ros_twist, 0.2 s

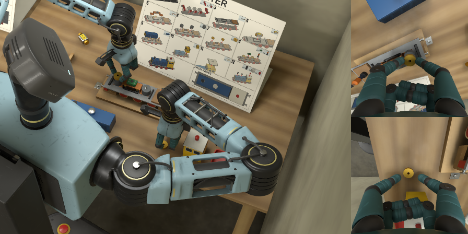R 352 -171 42, 0 0 -100, 98 17 0, 32, tips 19 -24 131, 19 24 131, -19 -19 81, -19 12 105. L 449 55 96, 0 0 -100, 25 97 0, 18, tips 18 18 132, 19 -17 133, -19 19 81, -19 -12 105. Base. Camera -388 -540 1459, 48 24 -84, 52 -85 6

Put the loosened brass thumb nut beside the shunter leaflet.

right_twist: {linear: {x: 0.000, y: 0.000, z: 0.000}, angular: {x: 0.00, y: 0.00, z: 0.00}}
right_gripper: {position: 0.046}
right_thumb: {thumb_x: 0.000, thumb_y: -0.035, thumb_z: -0.070}
right_index: {index_x: 0.000, index_y: 0.027, index_z: -0.082}
right_middle: {middle_x: 0.000, middle_y: 0.165, middle_z: 0.104}
right_ring: {ring_x: 0.000, ring_y: -0.173, ring_z: 0.080}
left_twist: {linear: {x: 0.003, y: 0.003, z: 0.052}, angular: {x: 0.00, y: 0.00, z: -0.07}}
left_gripper: {position: 0.004}
left_thumb: {thumb_x: 0.000, thumb_y: 0.000, thumb_z: 0.000}
left_index: {index_x: 0.000, index_y: 0.000, index_z: 0.000}
left_middle: {middle_x: 0.000, middle_y: 0.000, middle_z: 0.000}
left_ring: {ring_x: 0.000, ring_y: 0.000, ring_z: 0.000}
cmd_vel: {linear: {x: 0.000, y: 0.000}, angular: {z: 0.00}}
